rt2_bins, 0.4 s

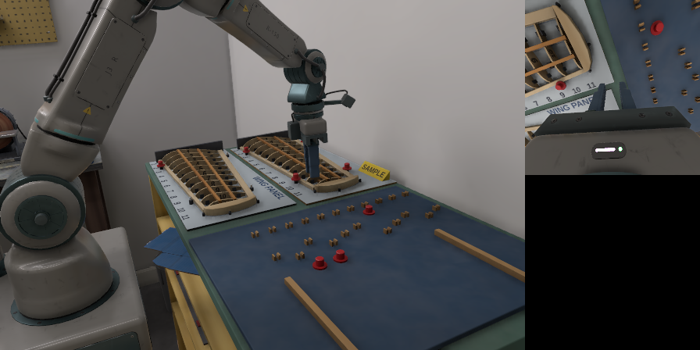R 580 97 85, 4 -1 -100, -25 -97 0, 25. Base. Camera 161 -662 387, 34 88 -34, 92 -39 -7

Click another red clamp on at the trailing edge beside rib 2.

0 163 65 124 128 127 128 197 128 128 128
